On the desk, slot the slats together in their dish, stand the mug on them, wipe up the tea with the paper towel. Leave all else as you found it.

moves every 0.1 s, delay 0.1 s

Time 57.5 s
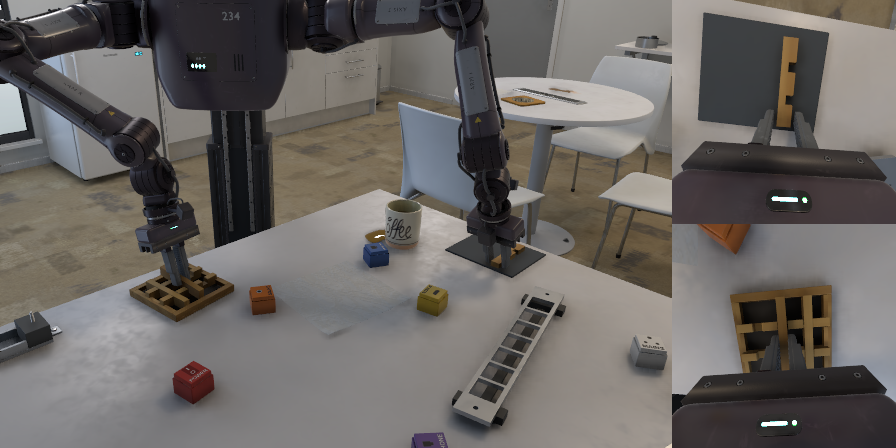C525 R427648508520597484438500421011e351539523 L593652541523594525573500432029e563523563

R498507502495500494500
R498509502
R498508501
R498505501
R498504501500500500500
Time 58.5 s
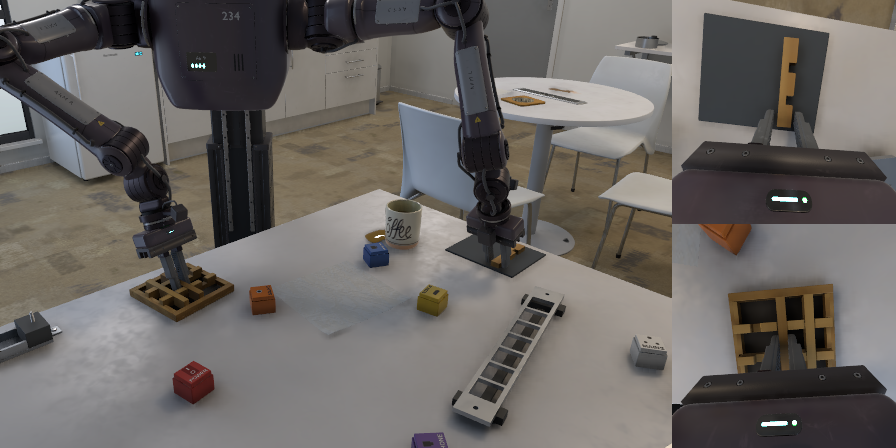C525 R427651508527594479439500421011e346542526 L593652541523594525573500432029e563523562

hold
hold
hold
R498504501500500500510 L499499501500500500471
R498504501500500500508
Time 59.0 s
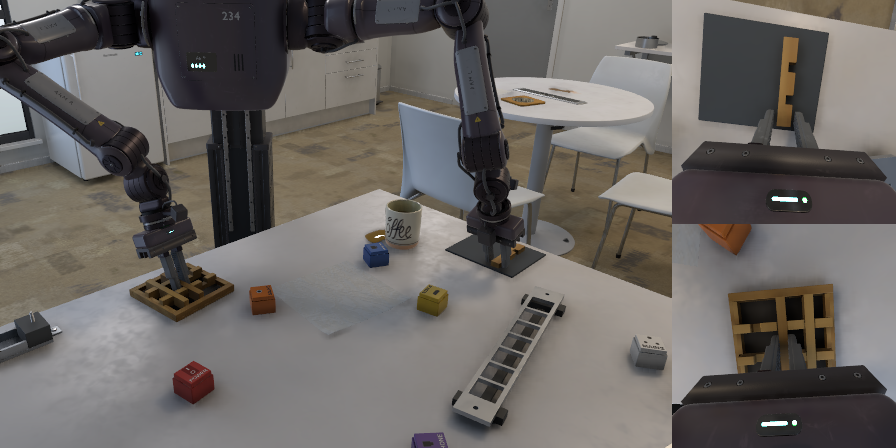C525 R427651508527594479439500421011e346542526 L593652541523594525573500432029e563523562

hold
hold
hold
hold
R499498502 L500495501
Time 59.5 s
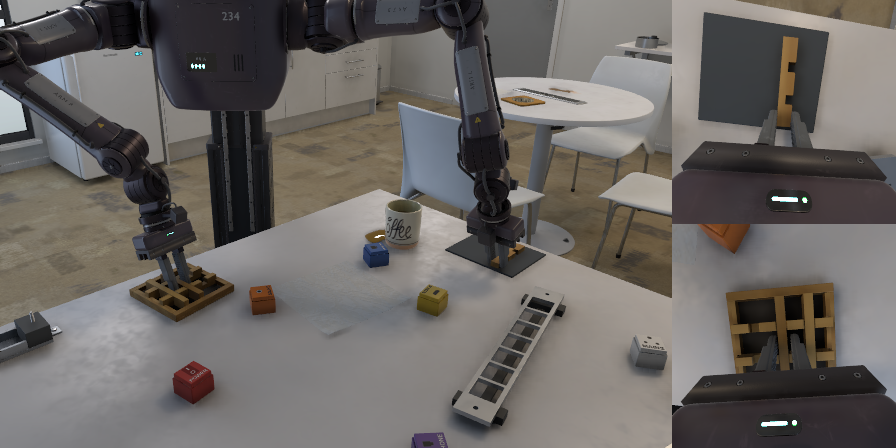C525 R426652508527594479439500421019e346542526 L593652541523594525573500432019e563523562

R499493502 L499489501
R502484502500501499500 L499478501
R507476504500502497500 L499465501
R518474508500503494500 L495455501500500501500e500474518
R532476514500506490500e505499497 L489450500500498503500e497470517
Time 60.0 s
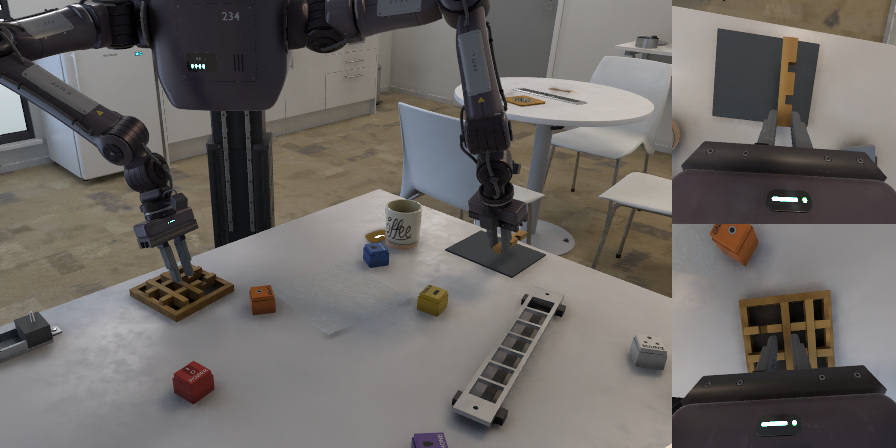C525 R431643510531593478436503423019e344539527 L592638541523594525573500432019e564515570

R541478517500508487500e510505495 L479452496499495507500e496472515
R545480518500509486500e512511495 L466462493498492511500e496480513
R545483518500510485507e514516495 L457473491498490514500
R546484518500510485500 L453482490498489516500
R546485519500509485500 L453489489497489516500
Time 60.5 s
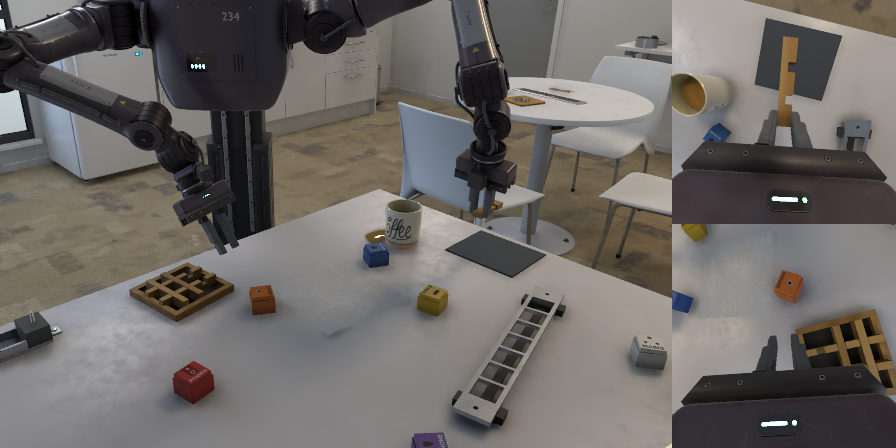C525 R455633519550582471427521435019e351545524 L573619536499597523581514444019e563505579

R546486519500509485500 L453494489497489516500
R545485518500509485500 L453497489497489516500
R545485518500509485500 L453499490497489516500
R545485518500509484500 L453499489497489516500
R545486518500509484500e539517498 L453499489498489516500
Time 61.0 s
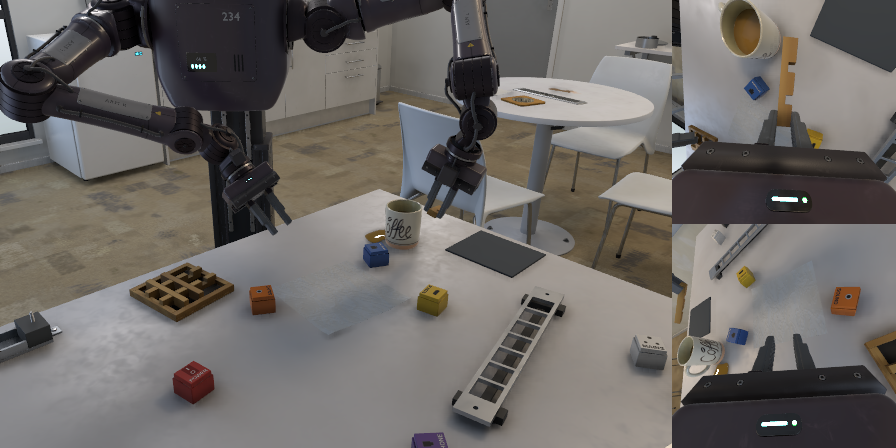C525 R481625529565566462426543449026e365559522 L548618530466593514584537460019e567515585

R545487516500510485500e546512497 L453499490498489515500
R546487515500509486500 L454499489497489515500
R544489513500508487500 L456499490497489515500
R540493510500507488500 L459498491497490514500
R531497504500505491500 L467498492497492511500
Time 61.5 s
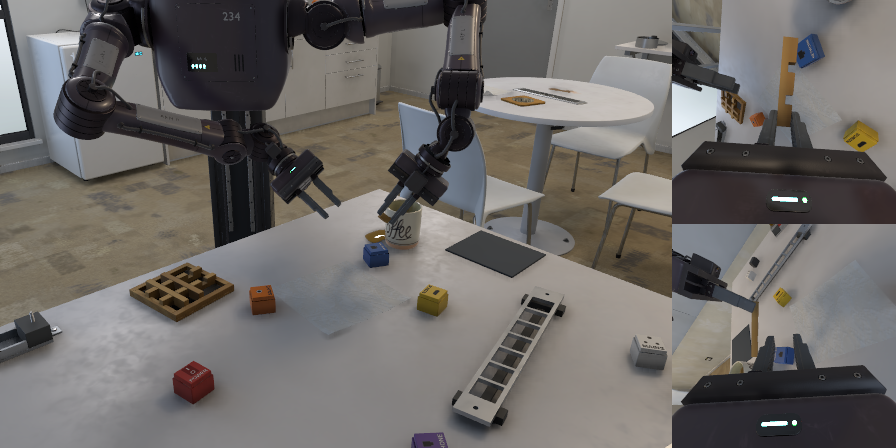C525 R506619536572548451432562461026e392564523 L524618523439580500577559475019e569522590

R518501498 L478498495498494508500
R508503496 L487499498
L495499500500499501500
hold
hold
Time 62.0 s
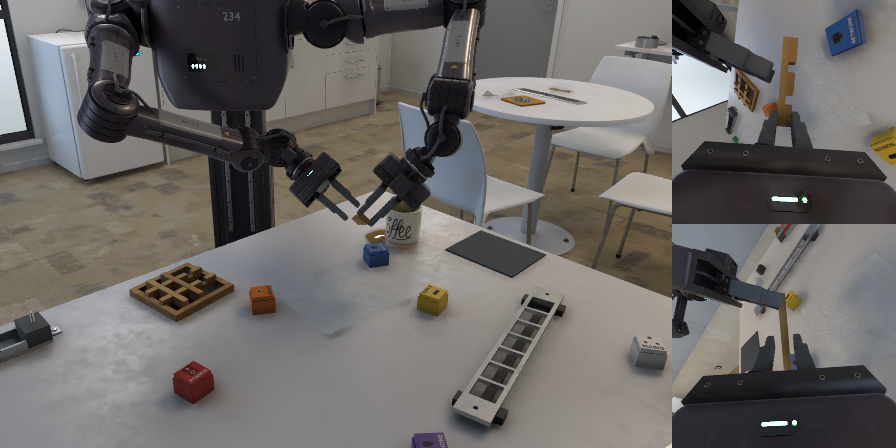C525 R512620535573546449433564462026e396566525 L517618521434575496574564478019e569523590

hold
hold
hold
L499500502
hold
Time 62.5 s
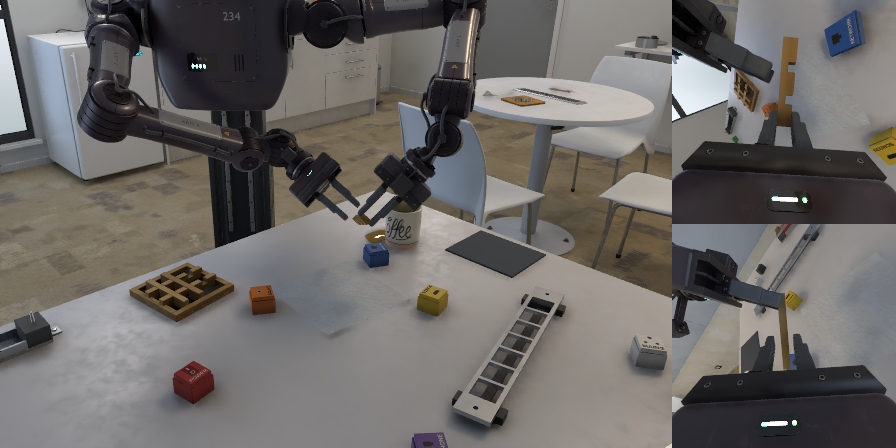C525 R512620535573546449433564462026e396566524 L517618522434575496574564478019e569523590

L499500502
hold
hold
R502501499499501500500
R504503496
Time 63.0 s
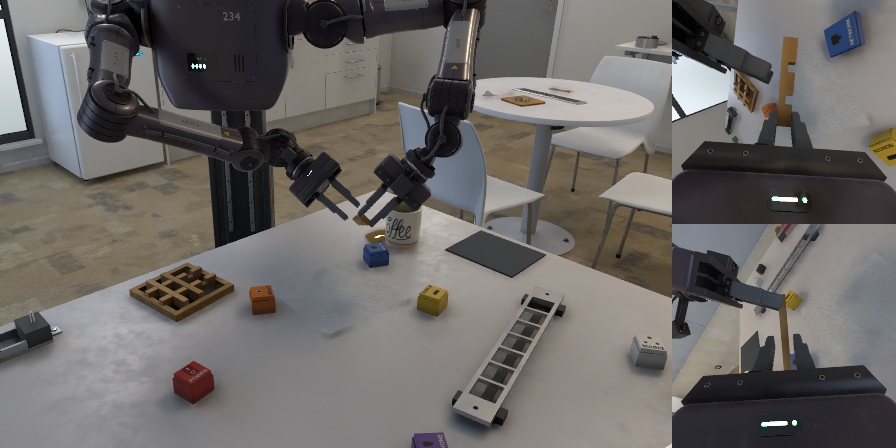C525 R512620535573546449433564462026e397566525 L517618522434575496574564478019e569523590

R507504495
R508505494
R506504495
R504502497500500500474
R502501499
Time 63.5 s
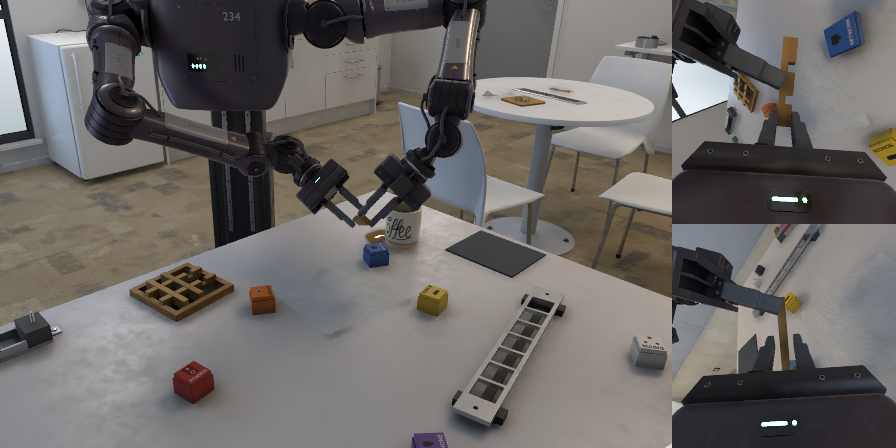C525 R516623532572546448433564462026e399568526 L518618522434575496574564478019e569523590

hold
hold
hold
hold
L499499501499500500510
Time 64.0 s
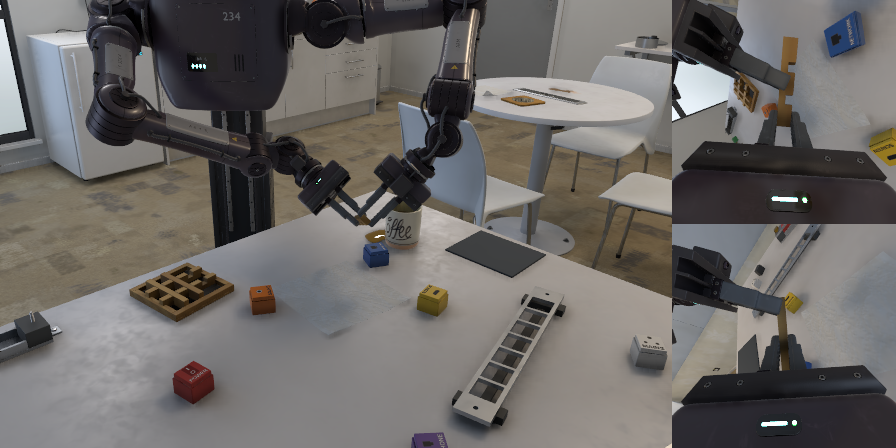C525 R516623531572546448433564462011e399568526 L517618522434575496574564478019e569523590

L499499501499500500509
hold
hold
L500498501
L503494502
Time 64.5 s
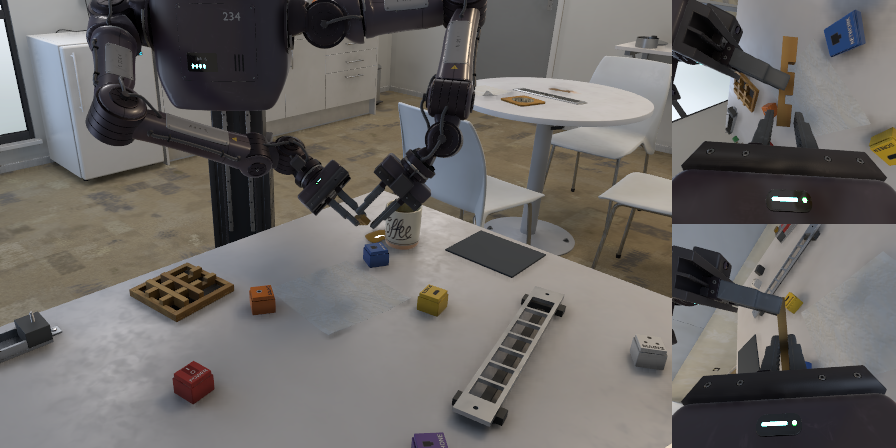C525 R516623531572546448433564462011e399568526 L518618522434575495574564478029e569522590

R498499501 L508489502
R494502499500500501500 L515483503499504499500
R486505497500499503500 L520479504497509497500
R473507494500496507500 L519483504494517494500e497487492
R461507492500492511500 L514491505492523492500e497490485
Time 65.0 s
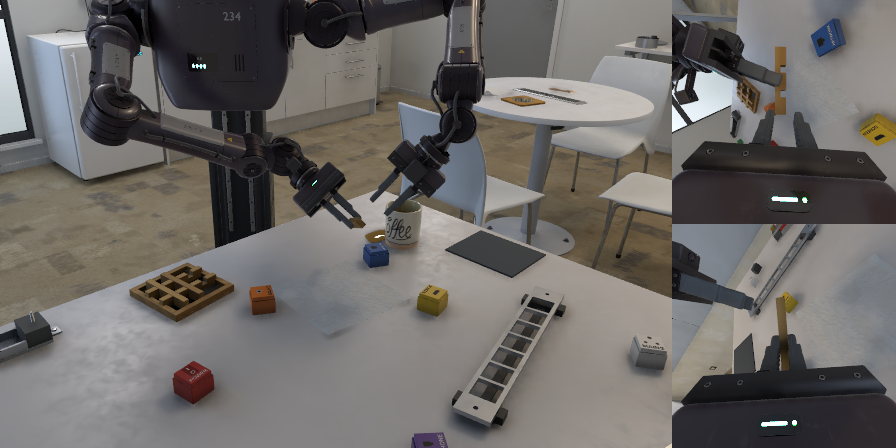C525 R510625530571550450430560460011e393567525 L527610523437578501572559464028e568515590

R453507492500490514500 L510497505492525491500e496490481
R449506492500490515500 L509499504492525491540e494485480
R449506492500490516500 L509500505492526491540
R449507492500490516500 L508501505491526491540
R448507491499490516500 L508501504491526491540
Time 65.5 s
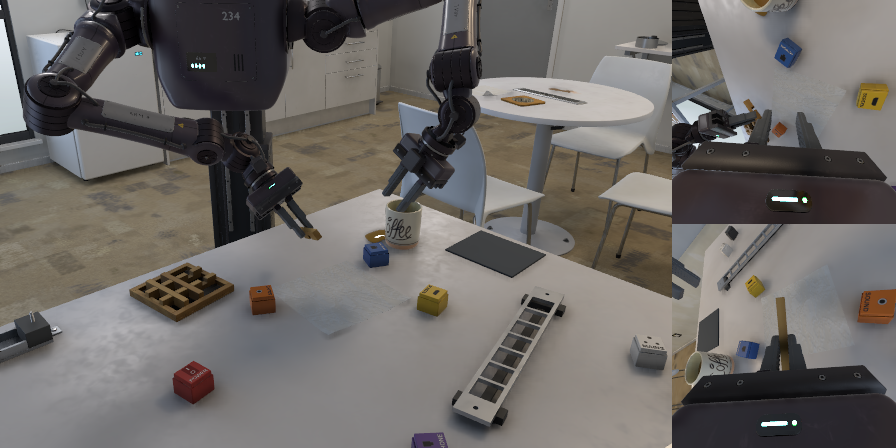C525 R483629525562569463425539446011e368560522 L532610524455588514553539424050e564506580

R448506491499490516500e472475499 L508501503491525491540
R448507492500489517500 L508501503491525491540
R448508492500489517500 L508501502491526491540
R447508491500490516500 L508501502491526491538
R447509491500490516500 L508501501491525491500
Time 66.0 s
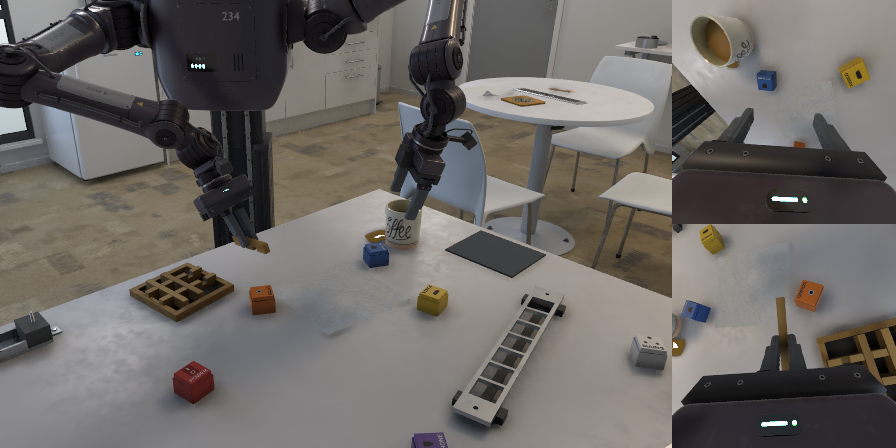C525 R454633519545585473429516431011e352547524 L537611525478596515513519403101e558496575

R449512491500490516500 L508501501491525491500e488485493
R454514492500491515500 L508501501492525491500
R466514494500494511500 L507501500492525491500
R478515496500496507500 L507501500491525491500
R490513498e502500499 L507502500491525491500
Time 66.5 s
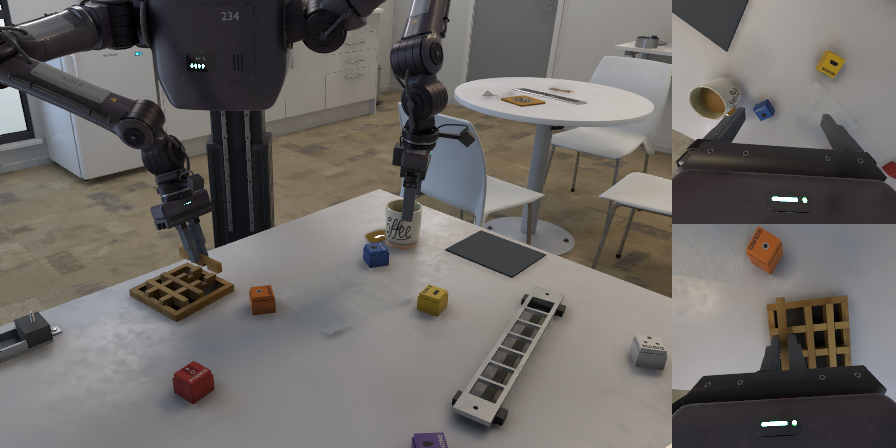C525 R434640515528593478438501422011e346542526 L541612525498600506471505404110e553490574

R497511500e502503499 L507502499491526491500
R499506501 L507503499491526491500
L506504500491525492500e503501507
L505507500492523492500e510509509
L505510500493519493500
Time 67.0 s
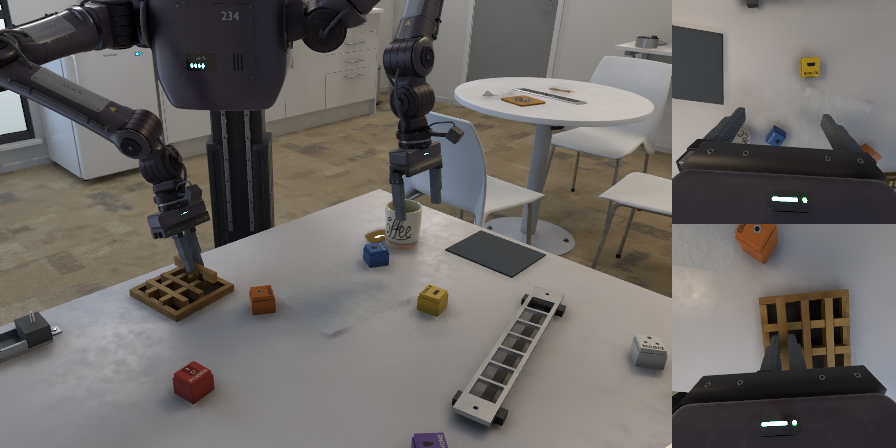C525 R432644515527594479438500421011e347543525 L545615524514598484427499432110e553488578

L503512500496512496500
L500512500
L499507500
L499501501
hold
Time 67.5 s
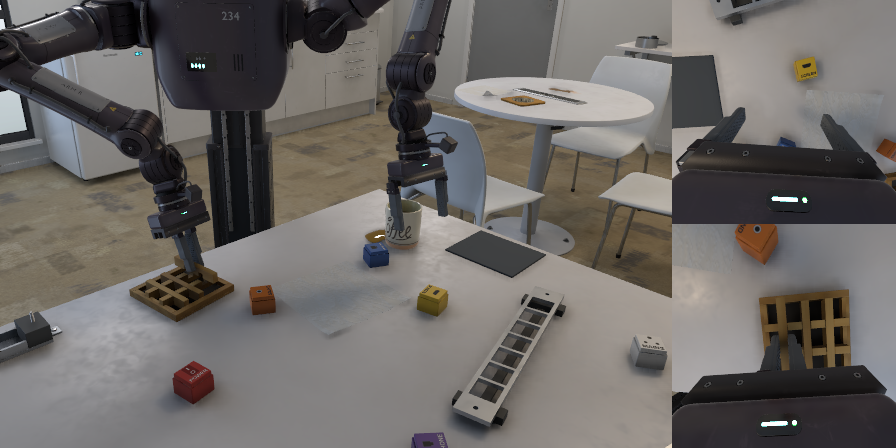C525 R433644515527594479438500421011e347543526 L547620523515597479420500440110e555491577

hold
L499499501
hold
R500500500
hold
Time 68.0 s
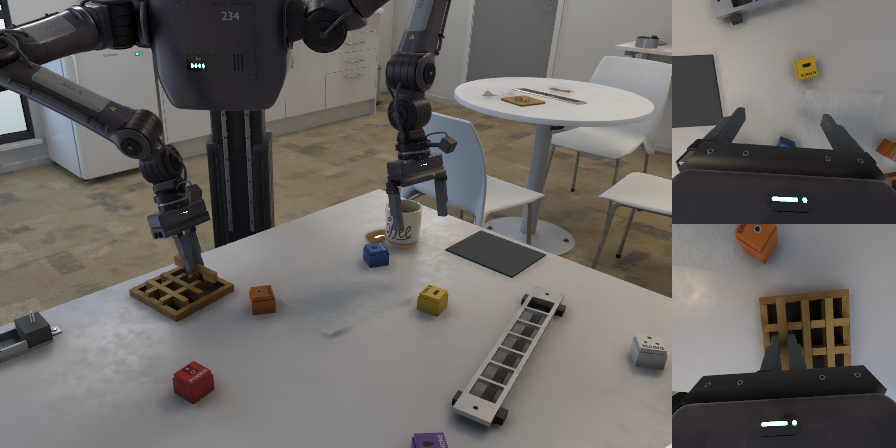C525 R433644515527594479438500421011e347543525 L546620523515597479420500440110e555491577

R500499501
hold
hold
hold
R498501502502499503500
